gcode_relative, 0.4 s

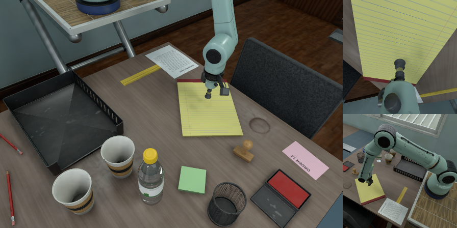R 789 58 48, 0 0 -100, -17 -99 0, 40. Camera 1178 -492 673, -48 46 -74, 65 76 5

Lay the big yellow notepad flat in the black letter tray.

G91 G1 X0.5 Y0.4 Z-37.3 A0.5 B0.0 C0.0 S0.0
